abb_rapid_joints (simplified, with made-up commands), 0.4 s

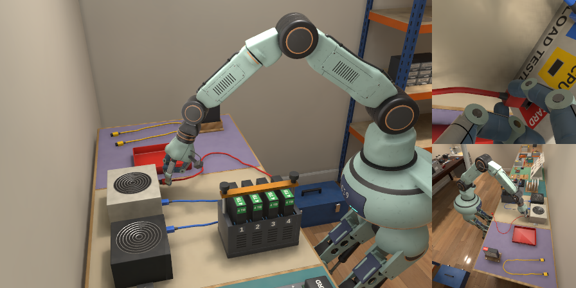R joints 12 39 86 12 25 -20, 624 -122 58, 36 -2 -93, 93 -2 36, 25, tips 0 29 102, 16 5 147, -15 5 147. Torso joints 239. Base. Camera 688 898 757, -18 -85 -49, -98 22 -2
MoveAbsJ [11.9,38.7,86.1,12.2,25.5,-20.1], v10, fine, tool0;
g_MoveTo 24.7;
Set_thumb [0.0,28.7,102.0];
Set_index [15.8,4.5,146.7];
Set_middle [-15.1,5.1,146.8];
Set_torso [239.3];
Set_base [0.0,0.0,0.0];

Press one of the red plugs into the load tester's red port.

MoveAbsJ [11.6,39.3,84.6,10.5,26.1,-16.0], v20, fine, tool0;
g_MoveTo 9.5;
Set_thumb [0.0,28.1,101.3];
Set_index [4.6,3.5,142.5];
Set_middle [-4.1,3.6,142.5];
Set_base [0.1,0.0,0.0];
